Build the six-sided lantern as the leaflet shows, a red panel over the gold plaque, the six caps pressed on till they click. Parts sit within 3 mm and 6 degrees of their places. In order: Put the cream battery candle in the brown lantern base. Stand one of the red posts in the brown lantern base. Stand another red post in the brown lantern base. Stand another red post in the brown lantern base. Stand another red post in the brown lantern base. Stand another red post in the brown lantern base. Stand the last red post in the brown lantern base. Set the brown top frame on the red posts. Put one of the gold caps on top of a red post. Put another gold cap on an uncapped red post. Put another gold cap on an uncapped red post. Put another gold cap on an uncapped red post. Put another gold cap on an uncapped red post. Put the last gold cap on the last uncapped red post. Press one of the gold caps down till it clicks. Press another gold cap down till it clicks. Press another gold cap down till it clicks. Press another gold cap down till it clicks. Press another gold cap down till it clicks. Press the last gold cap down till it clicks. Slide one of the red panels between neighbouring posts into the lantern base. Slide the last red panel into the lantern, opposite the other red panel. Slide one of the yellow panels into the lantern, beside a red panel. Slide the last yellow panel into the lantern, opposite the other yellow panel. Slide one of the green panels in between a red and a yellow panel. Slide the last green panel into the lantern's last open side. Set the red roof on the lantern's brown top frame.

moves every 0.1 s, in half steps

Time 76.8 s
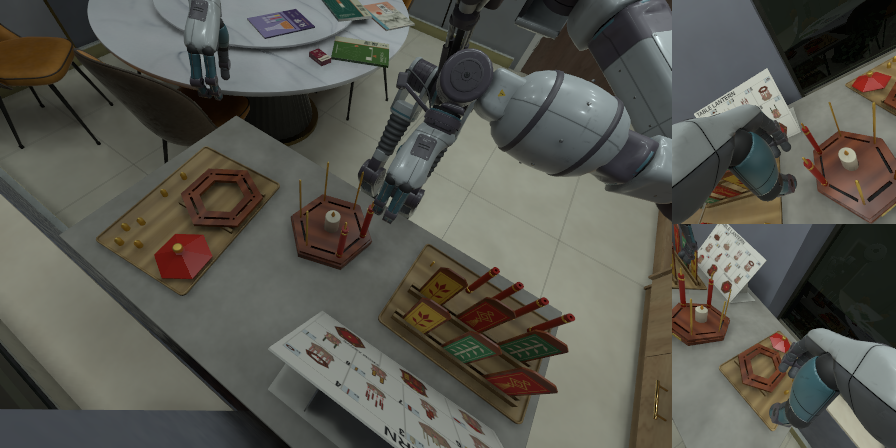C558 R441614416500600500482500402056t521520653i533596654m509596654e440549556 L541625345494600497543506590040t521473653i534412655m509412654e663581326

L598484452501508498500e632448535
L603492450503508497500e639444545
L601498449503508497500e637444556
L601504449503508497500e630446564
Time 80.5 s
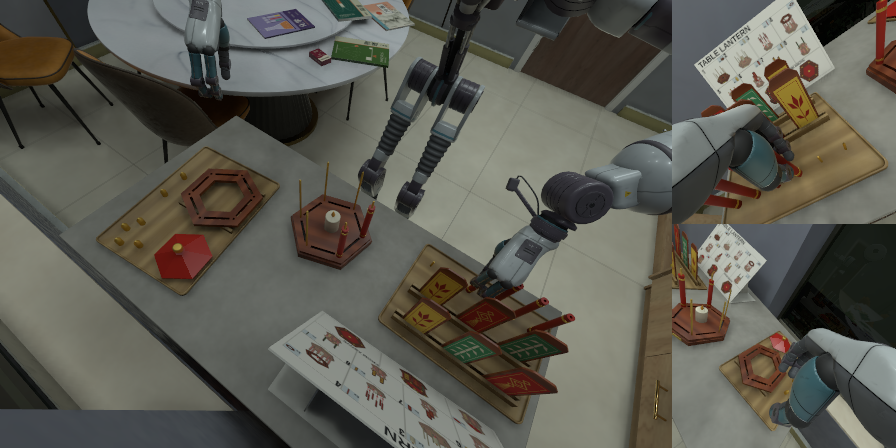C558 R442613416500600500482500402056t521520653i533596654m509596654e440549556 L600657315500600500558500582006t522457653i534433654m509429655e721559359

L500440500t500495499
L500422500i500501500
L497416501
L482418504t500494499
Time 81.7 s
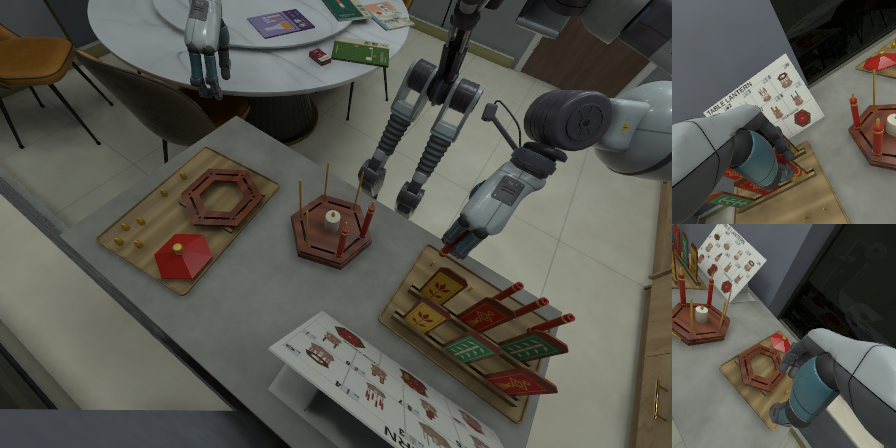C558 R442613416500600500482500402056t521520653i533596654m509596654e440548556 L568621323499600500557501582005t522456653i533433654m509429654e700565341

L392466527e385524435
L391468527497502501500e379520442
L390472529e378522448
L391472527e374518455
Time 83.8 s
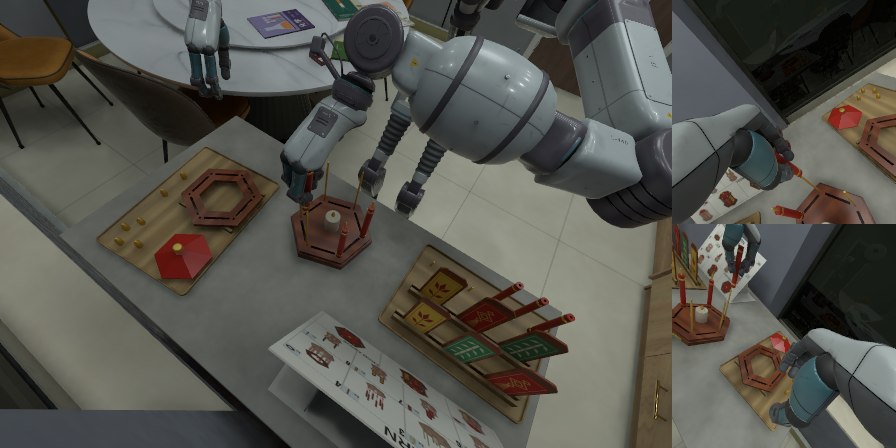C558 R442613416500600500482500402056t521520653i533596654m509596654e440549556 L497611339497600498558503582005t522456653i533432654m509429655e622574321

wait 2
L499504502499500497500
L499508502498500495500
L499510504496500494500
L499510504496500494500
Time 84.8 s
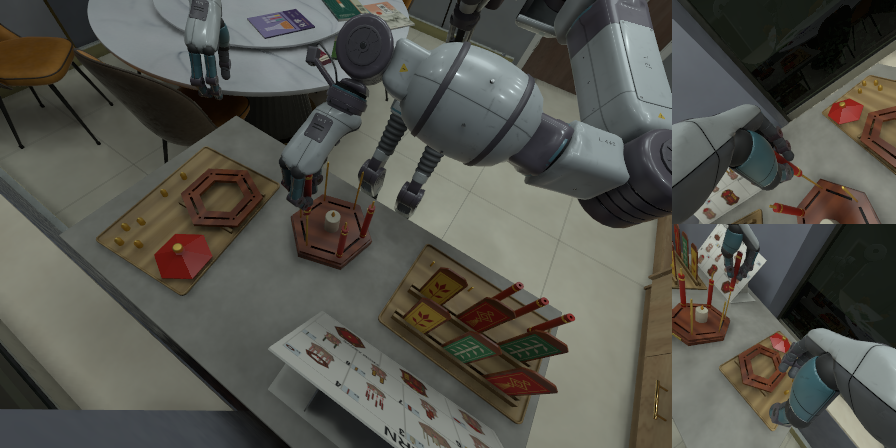C558 R442613416500600500482500402056t521520653i533596654m509596654e440549556 L497615340501600496558503582005t522456653i533432654m509429655e619575322

hold
hold
Lt499495499i500501500m500504498
L500500500
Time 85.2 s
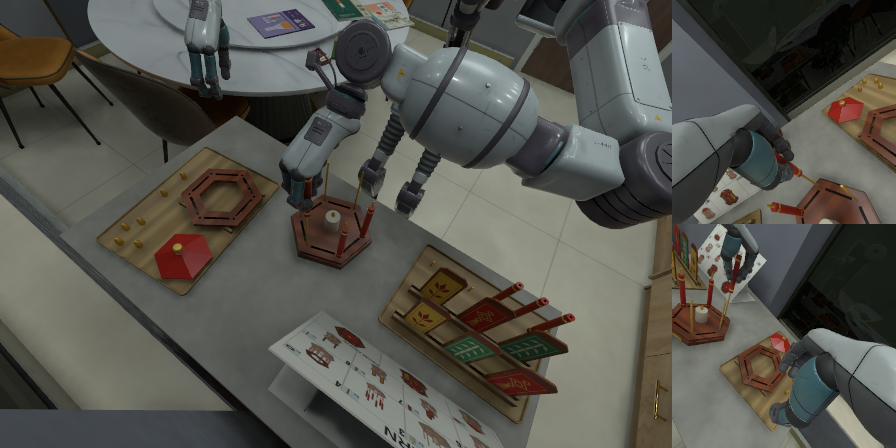C558 R442613416500600500482500402056t521520653i533596654m509596654e440549556 L497617340501600495558503582005t522456653i533432654m509429655e619576322

hold
Lt499496499
hold
hold
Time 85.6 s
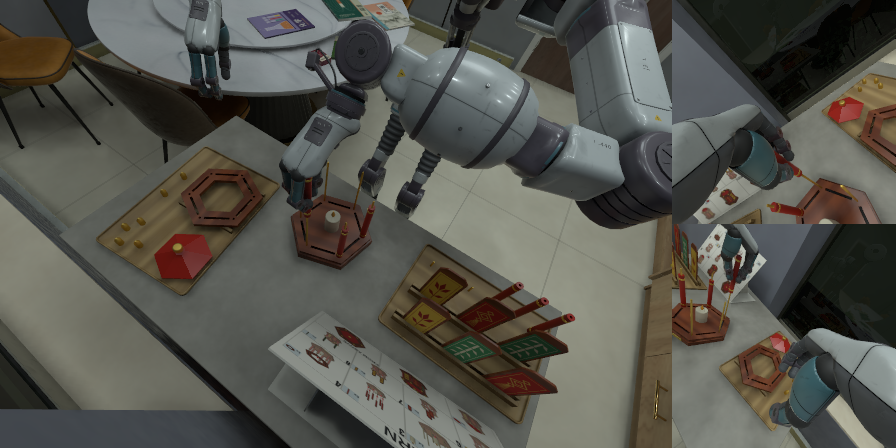C558 R442613416500600500482500402056t521520653i533596654m509596654e440549556 L497617340501600495558503582006t521457654i534432655m509429654e619576322

L500510500502500501500
L500522500
L501542498502500501500e509516503
L501556498e511522506
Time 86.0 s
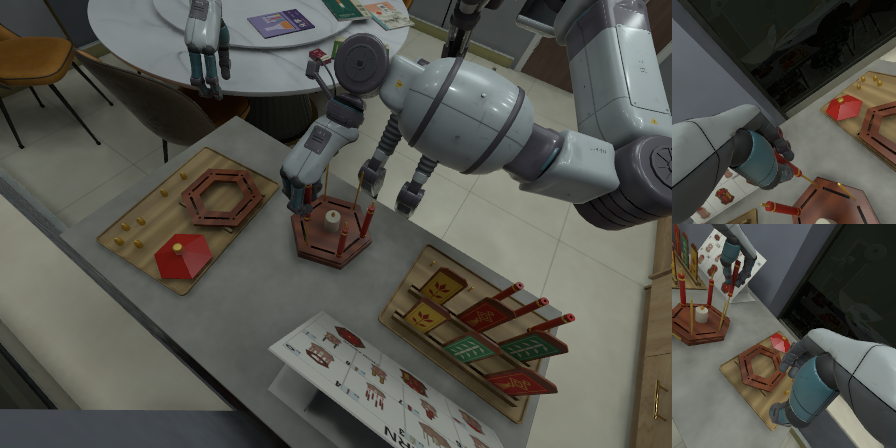C558 R442613416500600500482500402056t521520653i533596654m509596654e440549556 L497623340501600496558503582006t521457654i534432655m509429654e620578322

L501576498e512534508
L500588500e511542510
L500592500e509544510
L500588500499500502500t500495499e509542512
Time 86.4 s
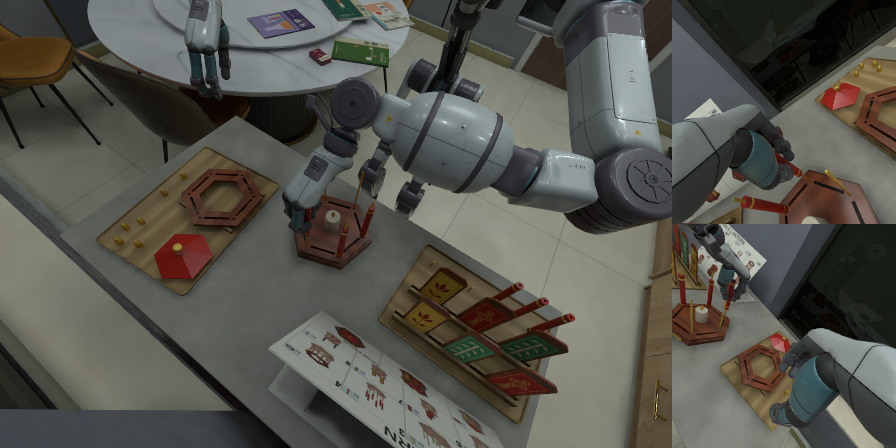C558 R442613416500600500482500402056t521520653i533596654m509596654e440548556 L497640340501600496558503582006t521457654i534433655m509429654e621586324

L502578501t500496499m500503499e509538512
L501560498e507528509
L500542500t500495499e504518508
L500528500
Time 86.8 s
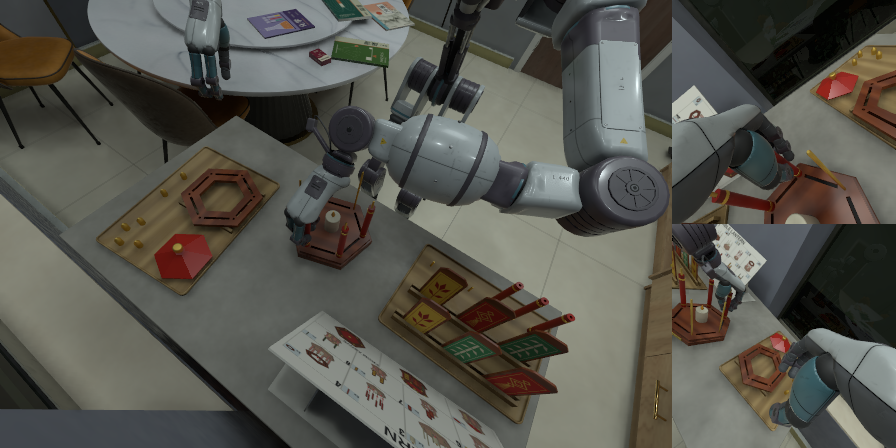C558 R442613416500600500482500402056t521520653i533596654m509596654e440549556 L497651340500600496558503582006t521457654i534433655m509429655e622592326

L500514500
hold
Lt500496498
Lt500495498m500504498
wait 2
L500498500t500497499m500502499
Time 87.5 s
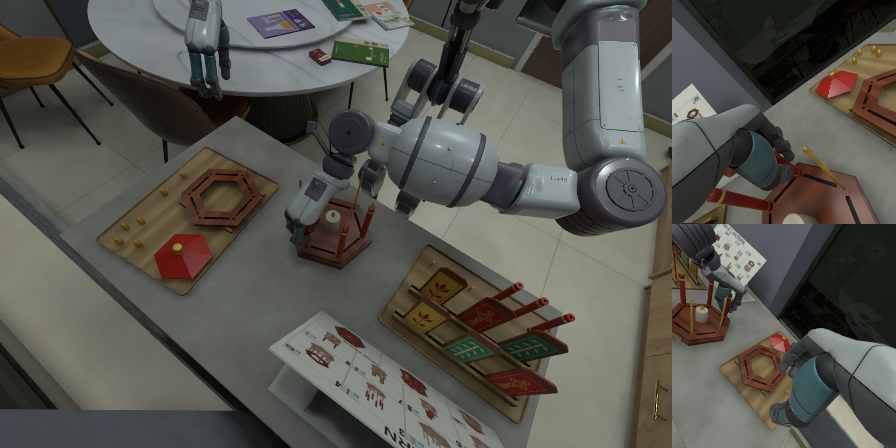C558 R442613416500600500482500402056t521520653i533596654m509596654e440548556 L498652340500600496558503582006t521457653i534433655m509429654e623593326

Lt500499500m500501500
Lt500501500i500499500m500499500
hold
Lt500501500i500498500m500499500
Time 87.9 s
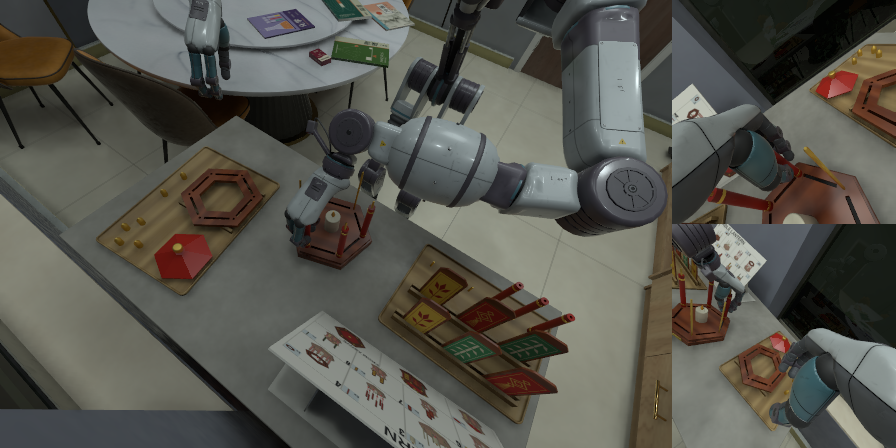C558 R442613416500600500482500402056t521520653i533596654m509596654e440548556 L498652340500600496558503582008t521458653i534432655m509428655e623592326

L500498500m500499500
L500490500t500503500i500496500m500497500
L500478500t500506500i500490500m500493500
L500454500t500509500i500487500m500490500
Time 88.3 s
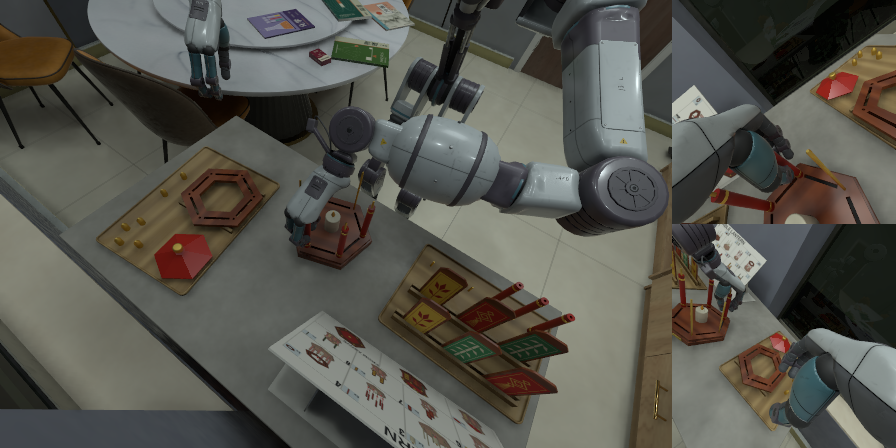C558 R442613416500600500482500402056t521520653i533596654m509596654e440548556 L498650340500600496558503582015t521461653i534428655m509424655e623592326

L500434500t500510500i500487500m500489500e496468488
L499416502t500510500i500489500m500491500e493458485
L500412500t500506500e493456485
L507418498e502460488
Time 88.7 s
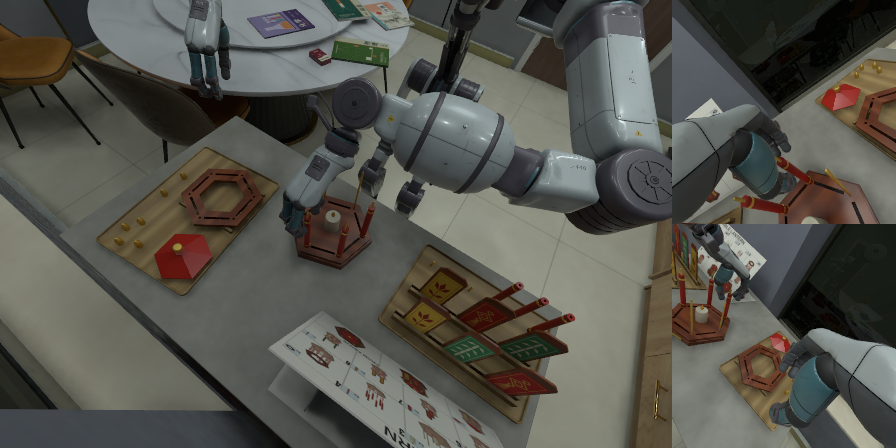C558 R442613416500600500482500402056t521520653i533596654m509596654e440549556 L498637340500600496558503582037t521471653i534414654m509413655e622585324

L521430495e517464489
L548442485e545468488
L576452478503500499500t501500500e574472490
L596458470e600474493
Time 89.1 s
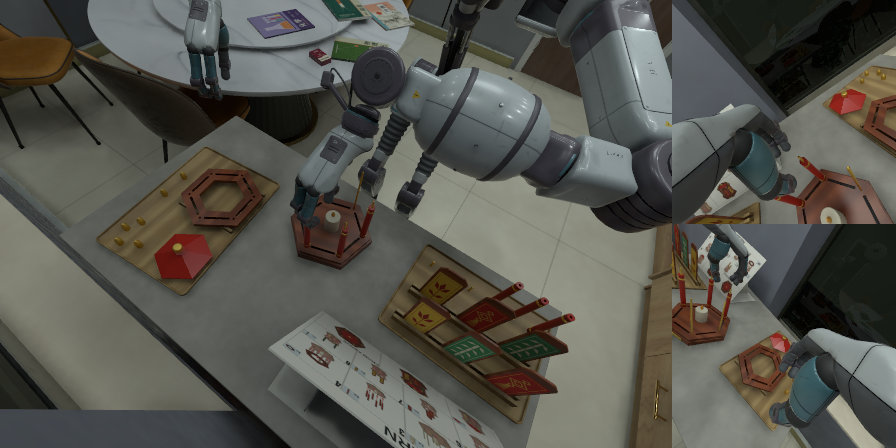C558 R441614416500600500482500402056t521520653i533596654m509596654e440549556 L506623338500600496558503582041t521473653i534412655m509412655e630578321

L603464469e613472498
L607476468e619476505
L609480469503500499500e623474512
L610484467e625476519
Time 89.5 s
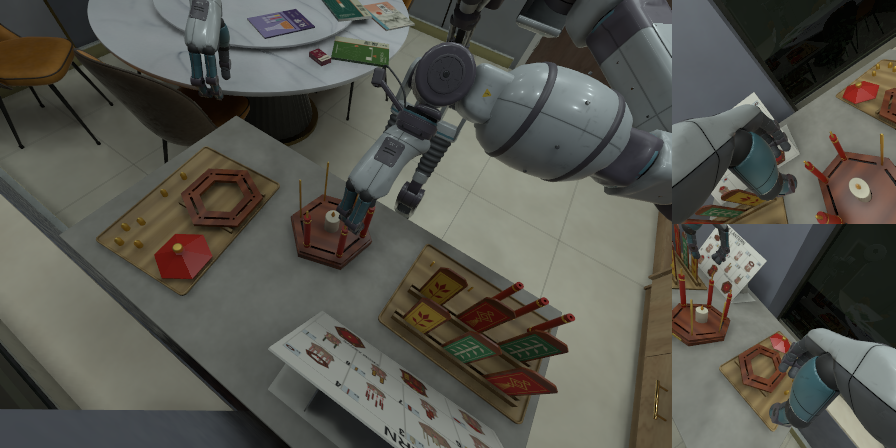C558 R442613416500600500482500402056t521520653i533596654m509596654e440549556 L524617332500600496558503582040t521473653i534412655m509412655e653573322

L610488467e627474526
L610492467502498501500e626474534
L611494468e627470543
L612498466504500499500e626470551
